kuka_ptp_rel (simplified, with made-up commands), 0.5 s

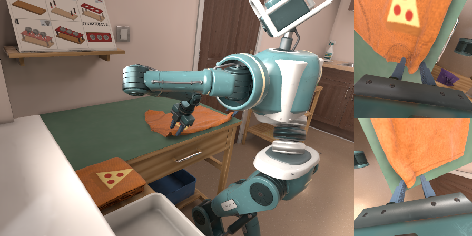R joints 94 63 -122 138 44 -66 -4, 365 -229 41, 40 0 -92, 92 2 40, 39. L joints 89 55 -118 138 43 -74 5, 358 197 40, 40 2 -91, -91 -1 -40, 37. Torso joints 348. Base. Camera -373 836 516, 69 -61 -39, -64 -77 7

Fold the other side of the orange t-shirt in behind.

R: PTP_REL {A1 5.98, A2 0.35, A3 3.22, A4 -0.16, A5 16.30, A6 -3.35, A7 -7.01}
R: GRIP(49.9)
L: PTP_REL {A1 7.06, A2 1.13, A3 2.52, A4 0.35, A5 16.02, A6 -0.59, A7 -6.58}
L: GRIP(50.2)
